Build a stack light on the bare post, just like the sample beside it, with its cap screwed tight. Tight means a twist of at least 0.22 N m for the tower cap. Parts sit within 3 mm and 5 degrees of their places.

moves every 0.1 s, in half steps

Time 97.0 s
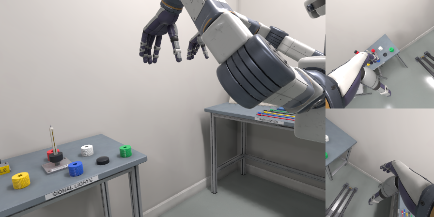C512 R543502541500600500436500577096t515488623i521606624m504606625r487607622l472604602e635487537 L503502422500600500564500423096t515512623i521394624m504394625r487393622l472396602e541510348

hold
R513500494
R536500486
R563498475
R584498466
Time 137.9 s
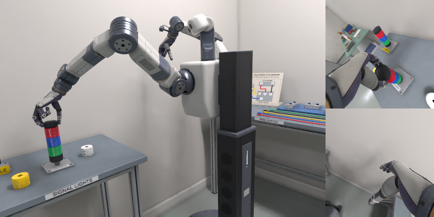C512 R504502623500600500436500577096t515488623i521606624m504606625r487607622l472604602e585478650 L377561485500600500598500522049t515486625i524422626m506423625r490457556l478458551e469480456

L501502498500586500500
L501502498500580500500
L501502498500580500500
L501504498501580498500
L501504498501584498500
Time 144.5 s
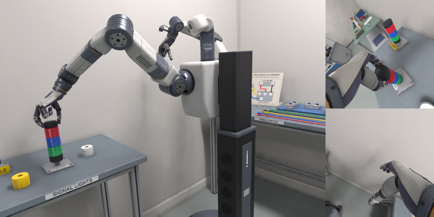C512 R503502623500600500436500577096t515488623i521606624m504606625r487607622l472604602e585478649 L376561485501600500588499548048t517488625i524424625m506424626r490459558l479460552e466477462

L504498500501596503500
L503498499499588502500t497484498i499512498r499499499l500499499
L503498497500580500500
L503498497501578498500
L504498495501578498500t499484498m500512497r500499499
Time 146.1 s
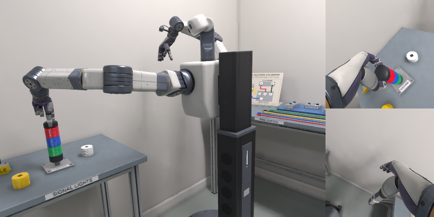C512 R503502623500600500436500577096t515488623i521606624m504606625r487607622l472604602e585478649 L377561486499600500542500409048t515487624i524424625m507424626r490457556l478459551e463517442

L501498496501496498500t500492499i499506499m500506498
L501498496501492498500t501500500i500500501m500501500
L501498496501486498500t500502500i500498500m500498500
L501498496501474498500t500504500i500496500m500496500
L500500496498444499500t500507500i500491499m500491499r500501502l500501501
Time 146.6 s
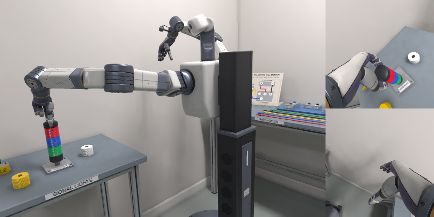C512 R504502623500600500436500577096t515488623i521606624m504606625r487607622l472604602e585478649 L377561486500600500550500414054t515490624i524421626m507420626r490457556l478459551e464515441

L499500497498416499500t500504500i499491499m500491499r500502506l501503503e549430491
L500498500500406500500t500501500i499495500m500495500r500501505l501502505
L502498501502412501500m499500500
L500500500502418501500t500499500i500501500r500500502l500500502
L499500502502420501500t500499500m500501500r500500502l500500502
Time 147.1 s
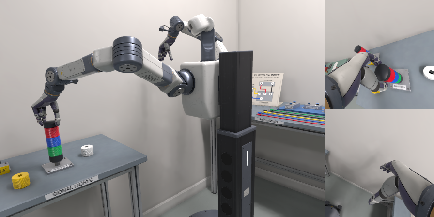C512 R504502623500600500436500577096t515488623i521606624m504606625r487607622l472604602e585478649 L377561485500600500595499469065t515493624i524413625m506413625r490459562l479461556e473495444

L499500504500420500500r500500502
L499500502500418500500r500500502l501500502
L500500500500408500500r500500502e467432584
L500500500502398501500r500500502l500500502
L498500499502390501500
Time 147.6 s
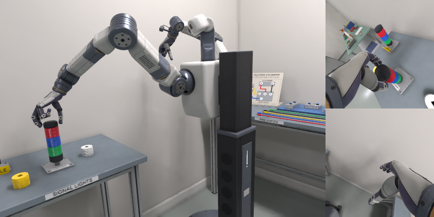C512 R504502623500600500436500577096t515488623i521606624m504606625r487607622l472604602e585478649 L377561485501600500590499543064t515493624i524414625m506414625r490459565l479461559e467476463

L498500499500386500500r500501501e436486587
L500502500500384500500
L502500501500380500500
L502500501500380500500e430528576
L500502500501382498500
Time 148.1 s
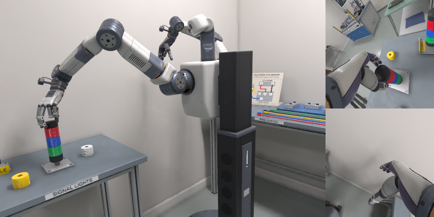C512 R504502623500600500436500577096t515488623i521606624m504606625r487607622l472604602e585478649 L377561485499600500511501599064t515493624i524414625m506414625r490460566l478461560e450477483

L500502500503382499500
L502502501503380499500
L502500501503382499500e446568539
L500500500503384499500
L500500500502404501500
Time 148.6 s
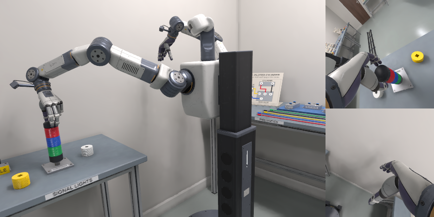C512 R504502623500600500436500577096t515488623i521606624m504606625r487607622l472604602e585478649 L377561485500600500421500561064t515493624i524414625m506414625r490460566l478461560e436492495

L501500498500432500500
L501500498500460500500
hold
hold
hold
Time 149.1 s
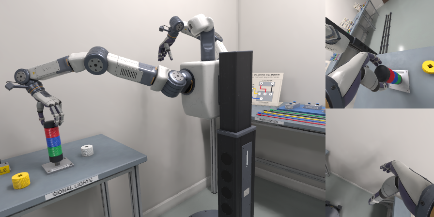C512 R504502623500600500436500577096t515488623i521606624m504606625r487607622l472604602e585478649 L377561485500600500405500531064t515493624i524414625m506414625r490460566l478461560e433500495

hold
L500500500500502500500t500495500i500506500m500505500
L500500500500504500500
L500498500500506500500t500495500i500505500m500505500
L500498500500508500500t500501500i500505500m500505500
L500500500500508500500t500501500i500505500m500505500
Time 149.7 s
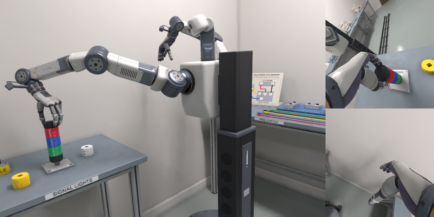C512 R504502623500600500436500577096t515488623i521606624m504606625r487607622l472604602e585478649 L377561485500600500406500535054t515489624i524421625m506420625r490460566l478461560e433499495

L500500500500508500500i500505500m500505500
L500500500500510500500t500499500i500500501m500501500
L500500500500516500500t500492500i500502500m500503499r500500499l501500499
L498500499500528500500t500485499i499506499m500506498r500500497l501500497
L500500500500544500500t501482498i499509498m500508498
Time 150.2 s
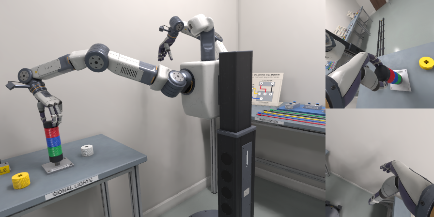C512 R504502623500600500436500577096t515488623i521606624m504606625r487607622l472604602e585478649 L377561485500600500412500547050t515488625i524423626m506423625r490460565l479461558e434496495

L500500500500572500500r500500497l501500497e527448496
L500498500500596500500t501482498i499510499m500510498r500500497l501499497
L500498500500610500500
L500498500500610500500r500500497l500500498e556438462
L500498500500612500500t500482497l500500498
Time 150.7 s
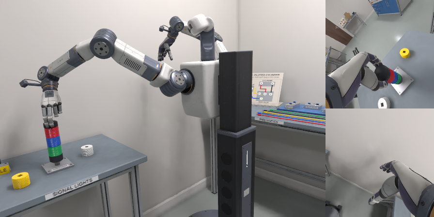C512 R504502623500600500436500577096t515488623i521606624m504606625r487607622l472604602e585478649 L377561485500600500472500596048t516487625i523424626m506424625r490460560l479460554e444482489

L500498500500612500500r500499497
L500498500500610500500e564466435
L500498500499610502500t499482497l500499499
L500498500499610502500e566488425
L500498500500610500500r500499499l500499499
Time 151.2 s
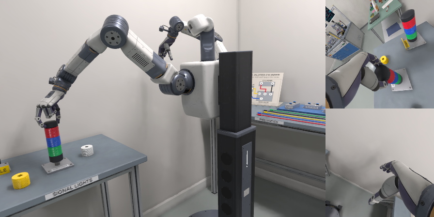C512 R504502623500600500436500577096t515488623i521606624m504606625r487607622l472604602e585478649 L377561485500600500564500577048t516487624i524424626m506424625r490459557l479460552e460474472

L502498501502608501500e560516416
L502498501502606501500
L503498499502596501500t498483498r499499499l500499499
L501498498500584500500
L501498498500580500500
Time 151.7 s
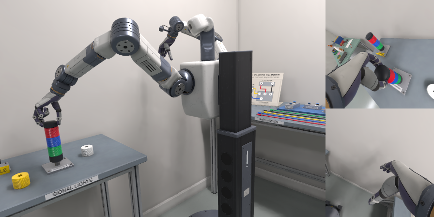C512 R503502623500600500436500577096t515488623i521606624m504606625r487607622l472604602e585478650 L377561485500600500600500501048t516487624i524423626m506423626r490458556l478458551e471484452

L501498498500578500500
L501498496500580500500
L501498496501582498500
L501498498501588498500
L501498498501590498500
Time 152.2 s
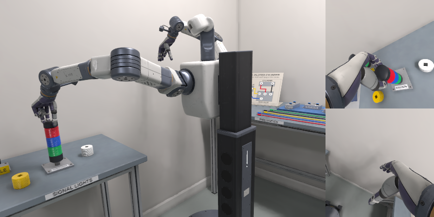C512 R504502623500600500436500577096t515488623i521606624m504606625r487607622l472604602e585478649 L377561486500600499576500434048t515487624i524423626m506423626r490458556l478458551e470508440

L501498498503576499500
L501498496503556499500
L501498496501530498500
hold
hold
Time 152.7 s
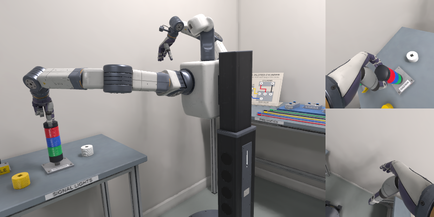C512 R504502623500600500436500577096t515488623i521606624m504606625r487607622l472604602e585478649 L377561486499600500542500409048t515487624i524423626m506423626r490458556l478458551e463516442

hold
L501498498501498498500t500491499i500505499m500505499
L501498498501494498500t501500500i500501500m500501500
L501498496501486498500t500502500i500498500m500498500
L501500496500474500500t500504500i500496500m500496500
L499500497500444500500t500507500i499491500m500491500r500501502l500501501
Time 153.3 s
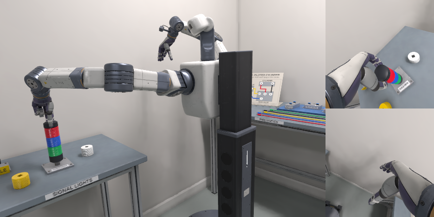C512 R504502623500600500436500577096t515488623i521606624m504606625r487607622l472604602e585478649 L377561486500600500551500414054t515489624i524421626m507420626r490458556l478458551e465515441

L499500497500418500500t500504500i499491499m500492499r501503503l501503503
L500498500500406500500t500501500i500495500m500496500r500501506l500501504e543408506
L502498501500412500500i501500500r500501504l500501503
L501498503500418500500i500502500m500501500r500500503l501500505
L499500502502420501500r500500502
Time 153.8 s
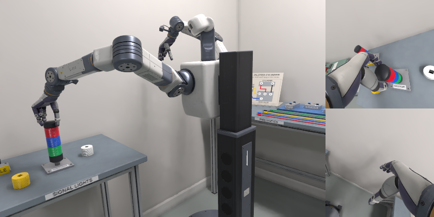C512 R504502623500600500436500577096t515488623i521606624m504606625r487607622l472604602e585478649 L377561485501600499595499469064t515493624i524414626m507414626r490460562l478461556e472494444

L499500502502418501500r500500502l501500504
L499500502502418501500r500500502l500500502
L499500502500410500500r500500502
L500500500500400500500r500500502
L498500499499390502500e445484569
